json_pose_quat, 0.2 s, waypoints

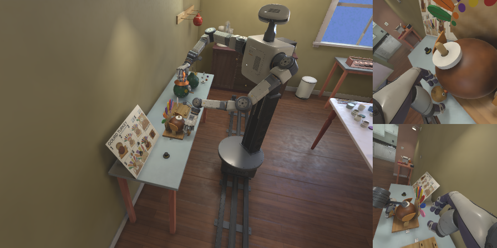R 540 -269 1008, 22 41 -88, 91 25 34, 22, tips 15 28 124, 24 65 125, 6 66 125, -10 40 66, -21 39 59. L 614 7 737, 0 0 -100, -82 -58 0, 54, tips 15 -12 124, 24 -81 125, 6 -81 125, -10 -40 66, -21 -40 59. Base. Camera 1137 1011 1708, -35 -70 -63, -91 42 4
{"right": {"position": [0.540, -0.269, 1.008], "rotation": [0.030, -0.566, -0.788, -0.238], "gripper": 0.022, "thumb": [0.015, 0.028, 0.124], "index": [0.024, 0.065, 0.125], "middle": [0.006, 0.066, 0.125], "ring": [-0.010, 0.040, 0.066], "little": [-0.021, 0.039, 0.059]}, "left": {"position": [0.614, 0.007, 0.737], "rotation": [0.001, 0.888, -0.460, -0.001], "gripper": 0.054, "thumb": [0.015, -0.012, 0.124], "index": [0.024, -0.081, 0.125], "middle": [0.006, -0.081, 0.125], "ring": [-0.010, -0.040, 0.066], "little": [-0.021, -0.040, 0.059]}, "base": [0.000, 0.000, 0.000]}

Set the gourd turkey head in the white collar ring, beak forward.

{"right": {"rotation": [0.030, -0.566, -0.789, -0.238], "gripper": 0.023}, "left": {"position": [0.614, 0.008, 0.733], "rotation": [0.001, 0.888, -0.460, 0.000], "gripper": 0.050, "thumb": [0.015, -0.017, 0.124], "index": [0.024, -0.078, 0.125], "middle": [0.006, -0.079, 0.125]}}
